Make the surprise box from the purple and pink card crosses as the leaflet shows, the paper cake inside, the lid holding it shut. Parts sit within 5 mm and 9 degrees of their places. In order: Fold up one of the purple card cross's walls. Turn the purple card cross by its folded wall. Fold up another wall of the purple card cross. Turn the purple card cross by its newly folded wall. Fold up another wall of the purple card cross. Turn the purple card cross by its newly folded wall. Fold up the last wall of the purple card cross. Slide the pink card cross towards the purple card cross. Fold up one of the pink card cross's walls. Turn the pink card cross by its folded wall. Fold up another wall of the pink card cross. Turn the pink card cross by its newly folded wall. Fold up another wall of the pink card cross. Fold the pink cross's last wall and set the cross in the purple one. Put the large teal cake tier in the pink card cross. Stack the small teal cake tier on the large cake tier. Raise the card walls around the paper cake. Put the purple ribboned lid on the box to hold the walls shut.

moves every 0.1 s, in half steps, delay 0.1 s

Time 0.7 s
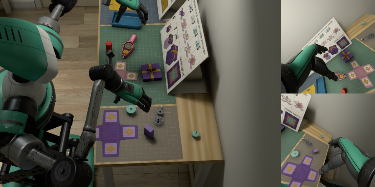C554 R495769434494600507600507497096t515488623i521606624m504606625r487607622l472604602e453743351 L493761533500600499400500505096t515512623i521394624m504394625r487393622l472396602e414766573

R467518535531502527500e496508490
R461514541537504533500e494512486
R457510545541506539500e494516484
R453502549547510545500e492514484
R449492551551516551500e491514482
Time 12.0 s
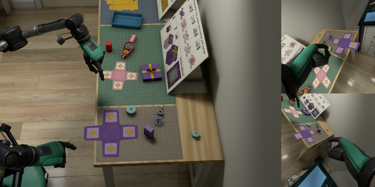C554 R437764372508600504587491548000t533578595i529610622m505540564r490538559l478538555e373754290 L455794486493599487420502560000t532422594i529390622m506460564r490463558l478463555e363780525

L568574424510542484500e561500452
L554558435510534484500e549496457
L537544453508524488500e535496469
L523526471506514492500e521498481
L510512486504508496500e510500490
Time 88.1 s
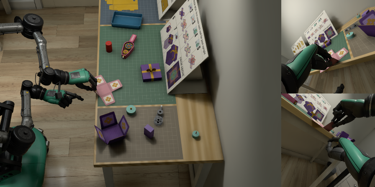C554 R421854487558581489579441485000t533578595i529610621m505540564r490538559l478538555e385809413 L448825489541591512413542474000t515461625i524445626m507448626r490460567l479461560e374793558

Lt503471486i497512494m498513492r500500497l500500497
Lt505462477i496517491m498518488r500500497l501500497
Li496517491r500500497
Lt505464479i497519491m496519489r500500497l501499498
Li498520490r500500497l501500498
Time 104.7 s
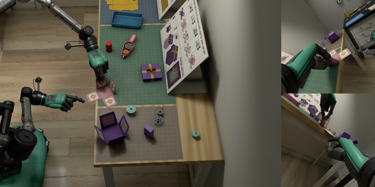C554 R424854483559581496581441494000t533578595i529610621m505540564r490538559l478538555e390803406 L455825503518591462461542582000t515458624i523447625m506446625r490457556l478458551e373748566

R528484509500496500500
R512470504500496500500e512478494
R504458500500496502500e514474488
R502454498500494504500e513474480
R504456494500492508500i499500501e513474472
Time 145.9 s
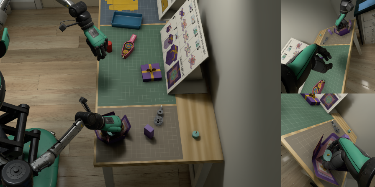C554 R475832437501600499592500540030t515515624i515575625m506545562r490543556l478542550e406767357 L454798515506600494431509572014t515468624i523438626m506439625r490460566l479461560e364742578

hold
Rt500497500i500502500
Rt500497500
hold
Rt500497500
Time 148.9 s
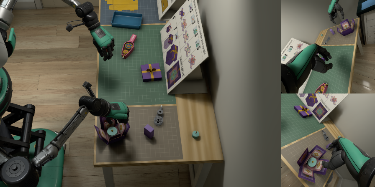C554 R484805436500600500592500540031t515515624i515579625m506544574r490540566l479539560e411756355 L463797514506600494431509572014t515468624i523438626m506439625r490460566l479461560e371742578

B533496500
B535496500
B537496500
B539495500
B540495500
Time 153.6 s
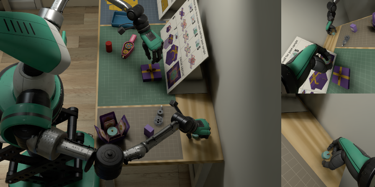C554 R565834436500600499592500540029t515516624i515577625m506544574r490540566l479539560e477769373 L515797511506600494432509572014t515468624i523438626m506439625r490460566l479461560e425742574

Rt500506500i500495500
Rt500511500i500490500
Rt500512500i500489500
Rt500510500i500490500
Rt500502499i500497499m500500499r500500499l500500499
Rt500505498i501494498m500500497r500500497l500500497
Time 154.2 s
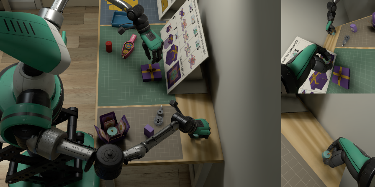C554 R565834436500600500592500540014t515526625i515567626m506544574r490540566l479539560e477769373 L515798511506600494432509572014t515468624i523438626m506439625r490460566l479461560e425742574

Rt501507498i502492498l501500497
Rt501509498i501491498m500500497r500500497
Rm500500497r500500497l501501498
Rt501509498m500500497l501501498
Rm500500497r500500497l500500498
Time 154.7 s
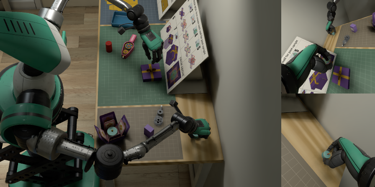C554 R565834436500600499592500540014t515526624i515566625m507544570r490540562l479540556e477769373 L515798511506600494432508572014t515468624i523438626m506439625r490460566l479461560e425742574

Rm500500497l500500498
Rm500500497r500501497l500500498
R500494500
R500484500m500500497r500501498l500501498
R498466500
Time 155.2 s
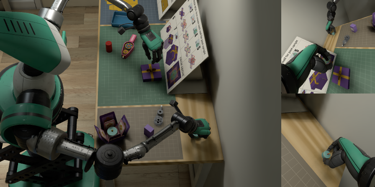C554 R565833436500600499592500540014t515526624i515566625m507544565r490541558l479540553e477769373 L515798511506600494432508572014t515468624i523438626m506439625r490460566l479461560e425742574

R498450500
R500436500m500501499r499501499l500501499
R500428500
R500426500
R498430500r500501499e498466498
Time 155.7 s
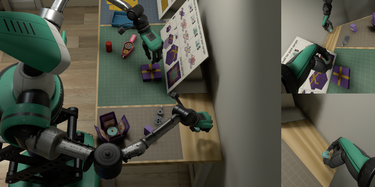C554 R565818436500600500592500540014t515526624i515566625m507545563r490542556l478542551e477764372 L515798511506600494432509572014t515468624i523438626m506439625r490460566l479461560e425742574

R498442500
R500460498
R500478500
R500490500
hold
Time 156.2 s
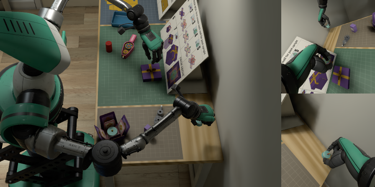C554 R565807436500600500592500540014t515526624i515566625m507545563r490543556l478542551e476759372 L515798511506600494432508572014t515468624i523438626m506439625r490460566l479461560e425742574

hold
R500498500 B496500500
B486500500
B471500500
B457500501
B447500501
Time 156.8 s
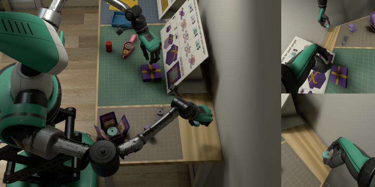C554 R562808435499600500592501540014t515526624i515566625m507545563r490543556l478542551e471758371 L513798511505600494432508572014t515468624i523438626m506439625r490460566l479461560e419742574

B441500501
B440499501
B444499501
B453500501
B465500500
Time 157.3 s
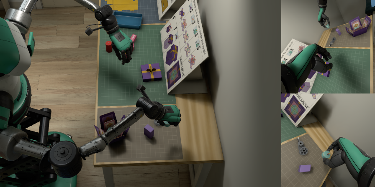C554 R529806434500600500592500540014t515526624i515566625m507545563r490543556l478542551e441758370 L479797509506600494431509572014t515468624i523438626m506439625r490460566l479461560e389742572

B479500500
hold
hold
hold
hold
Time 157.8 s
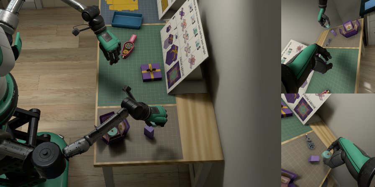C554 R519807434500600500592500540014t515526624i515566625m507545563r490543556l478542551e431758369 L469797508506600494431509572014t515468624i523438626m506439625r490460566l479461560e379742571

hold
hold
hold
hold
hold
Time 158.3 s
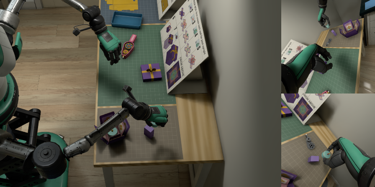C554 R519807433500600500592500540014t515526624i515566625m507545563r490543556l478542551e431758369 L469797508506600494431509572014t515468624i523438626m506439625r490460566l479461560e379742571

hold
R478498501
R454500503
R424502506
R400502507
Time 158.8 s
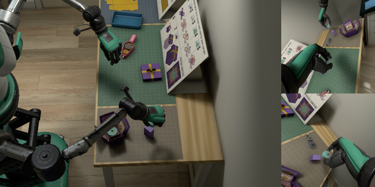C554 R515807434500600500592500540014t515526624i515566625m507545563r490543556l478542551e430758366 L470798508506600494431509572014t515468624i523438626m506439625r490460566l479461560e379742571

R384500509500502502500e466488443
R382502509e465486449
R392506509
R406514507
R428520506
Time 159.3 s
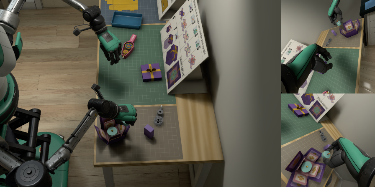C554 R487807436501600500592499539014t515526624i515566625m507545563r490543556l478542551e421756351 L470798508506600494431509572014t515468624i523438626m506439625r490460566l479461560e379742571

R446526504
R466520503
R482512501
hold
hold
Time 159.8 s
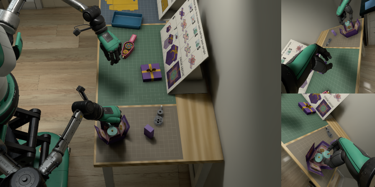C554 R475812437500600500592500539014t515526624i515566625m507545563r490543556l478542551e418758347 L470798508506600494431508572014t515468624i523438626m506439625r490460566l479461560e379742571

hold
R496512500
R494526500
R496538500e500508498
R498540500
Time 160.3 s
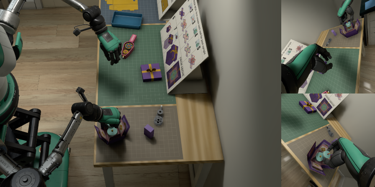C554 R474815437500600500592500539014t515526624i515566625m507545563r490543556l478542551e418760347 L470798508506600494431509572014t515468624i523438626m506439625r490460566l479461560e379742571

R498534500
R498526500
R500516500
R500508500
hold
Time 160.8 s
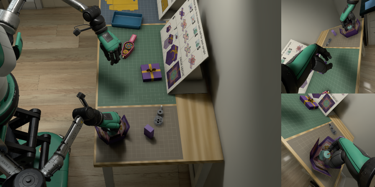C554 R474823437500600500592500540014t515526624i515566625m507545563r490543556l478542551e419762348 L470798508506600494431508572014t515468624i523438626m506439625r490460566l479461560e379742571

hold
R498502500
R498506500
R500510500
R500512500
R500514500
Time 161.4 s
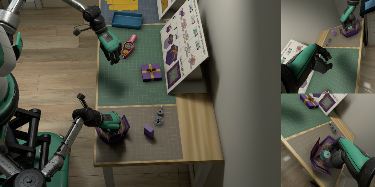C554 R474824437500600500592500540014t515526624i515566625m507545563r490543556l478542551e419763348 L470798508506600494431509572014t515468624i523438626m506439625r490460566l479461560e379742571

R500514500
R500516500t500509498
R500508500t499505499i501496499
Rt500501500i500499500
Rt500501500i500498500
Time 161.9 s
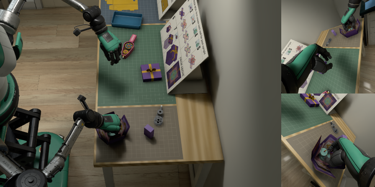C554 R474828437500600500592500540002t515535622i516559623m507545563r490543556l478542551e419764348 L470798508506600494431508572014t515468624i523438626m506439625r490460566l479461560e379742571

Rt500502500i500497500
Rt500504500i500496499
Rt500495502i499505502m500499512r500498510l501497509
Rt500499501i500502501m500499510r500498509l501497508
Rt500503500i500498500m500500505r500499504l501499504
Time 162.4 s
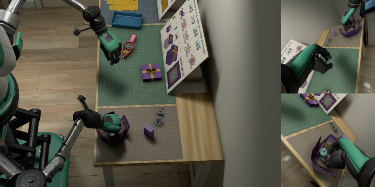C554 R474828437500600500592500540000t515536623i516558624m507544566r490541558l478540553e419764348 L470798508506600494431508572014t515468624i523438626m506439625r490460566l479461560e379742571

Rt500498501i499504501m499500502r500500502l500500502
Rt500495501r500500502
Rt500489501i499512501
Rt500486500i499518500m500500501
Rt500488500i500520500
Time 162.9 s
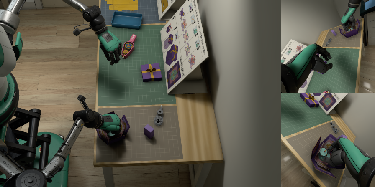C554 R474827437500600500592500540005t515532624i515561625m506543573r490540565l479539559e419764348 L470798508506600494431509572014t515468624i523438626m506439625r490460566l479461560e379742571

Ri500516500
R500500500i500501500
Ri500495500
Ri500493500
hold
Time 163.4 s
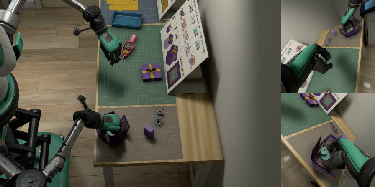C554 R474828437500600500592500540028t515518624i515579625m506543574r490541566l479539559e419764348 L470798508506600494431508572014t515468624i523438626m506439625r490460566l479461560e379742571

hold
hold
R500496502i500501500
R502494504t500504500i500496500
R502494506t500501500i500499500
R500494508t500503500i500497500
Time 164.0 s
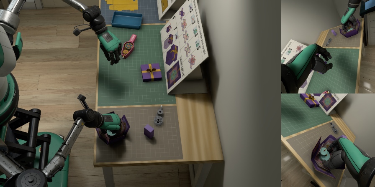C554 R474827437500600500592500540025t515519624i515575625m506543574r490540566l479539559e419764348 L470798508506600494431509572014t515468624i523438626m506439625r490460566l479461560e379742571

R496496514t499500500i499500500
R491498520
R489498520t500499500i500501500
R492498514
R496498508
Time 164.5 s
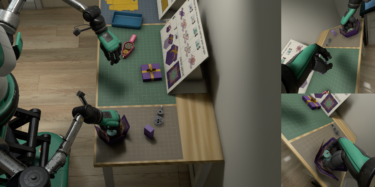C554 R472826441500600500592500540024t515520624i515574625m506543574r490541566l479539559e421764351 L470798508506600494431508572014t515468624i523438626m506439625r490460566l479461560e379742571

hold
hold
R500500500
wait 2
R500498500
R500496498
hold
R500496498
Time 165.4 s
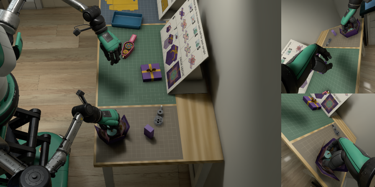C554 R472826442500600500592500540024t515520624i515574625m506543574r490541566l479539559e422764351 L470798508506600494431508572014t515468624i523438626m506439625r490460566l479461560e379742571

Rt500503500i500498500
Rt500508500i500492500
Rt500511500i500489500
Rt500503500i500497500
Rt501506498i501494498m500500498r500500498l500501498
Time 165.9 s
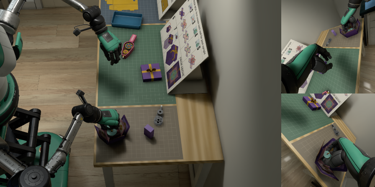C554 R472826442500600500592500540014t515526624i515568626m506543574r490540566l479539559e422764351 L470798508506600494431508572014t515468624i523438626m506439625r490460566l479461560e379742571

Rt501509497i501491497m500500497r500500497l501500497
Ri501492498m500500497r500500497l501501497
Rt501509498i501492498m500500497r500500497l501501497
Rm500500497r500500497
Rm500500497r500500497l500500498
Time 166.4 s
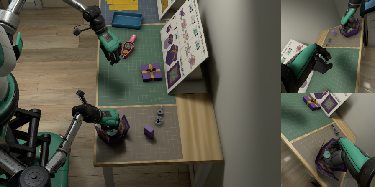C554 R472826442500600500592500540013t515527624i516567625m506544570r490541562l479540556e422764351 L470798508506600494431508572014t515468624i523438626m506439625r490460566l479461560e379742571

Rm500500497r500501497l500500498
R500498500
R500494500m500500497r500501497l500501498
R500488500
R500486498e498486498
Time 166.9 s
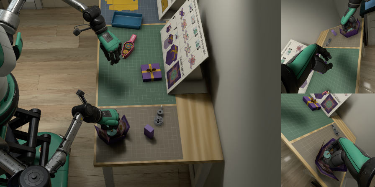C554 R472825442500600500592500540013t515527624i516567625m506544566r490541558l479541553e422764351 L470798508506600494431508572014t515468624i523438626m506439625r490460566l479461560e379742571

R500486494m500501498r500501499l500501499
R502490488
R504494482
R506496482
R506496486
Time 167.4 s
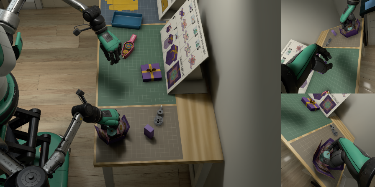C554 R473823440500600500592500540013t515527624i516567625m506545563r490542556l478542551e420762349 L470798508506600494431509572014t515468624i523438626m506439625r490460566l479461560e379742571

R504498490
hold
hold
hold
R500500498504500502500
R500502496510500504500
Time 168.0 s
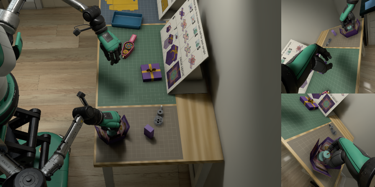C554 R474822437500600500592500540013t515527624i516567625m506545563r490542556l478542551e419762348 L470798508506600494431509572014t515468624i523438626m506439625r490460566l479461560e379742571

R502504494514500504500
R502504494512500502500
R500502496508500502500
hold
hold
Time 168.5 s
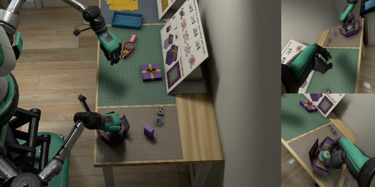C554 R474823436497600508592499540013t515527624i516567625m506545563r490542556l478542551e416763345 L470798508506600494431508572014t515468624i523438626m506439625r490460566l479461560e379742571

R500502500
R500506500
R500510502
R500512502
R500510500
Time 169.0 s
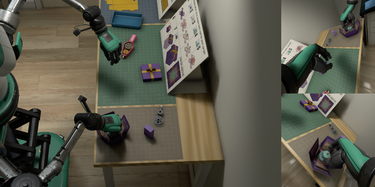C554 R474824437496600509592500540013t515527624i516567625m506545563r490542556l478542551e417764345 L470798508506600494431508572014t515468624i523438626m506439625r490460566l479461560e379742571

R498508500
hold
R498502500
hold
hold
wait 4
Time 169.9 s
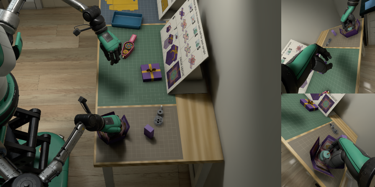C554 R474826437497600509592500540013t515527624i516567625m506545563r490542556l478542551e417765345 L470798508506600494431509572014t515468624i523438626m506439625r490460566l479461560e379742571

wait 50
R502500500
R502498500
R504498500
R506500502
hold
R502500500
